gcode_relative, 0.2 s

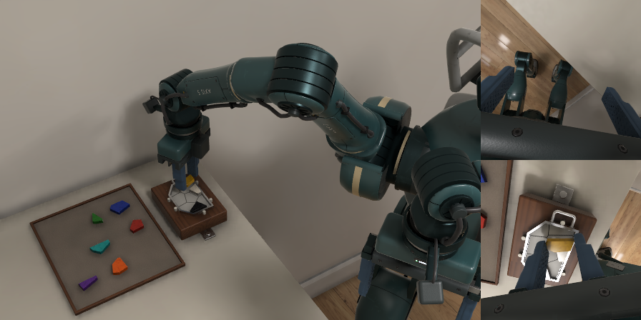R 159 -538 61, 0 0 -100, -100 3 0, 33. L 412 -59 275, 0 0 -100, 0 -100 0, 110. Base. Camera 956 -29 984, -66 -32 -68, -45 89 0

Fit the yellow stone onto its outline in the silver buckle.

T1 G91 G1 X0.4 Y-0.8 Z-3.1 A0.0 B0.0 C-1.6 S29.4
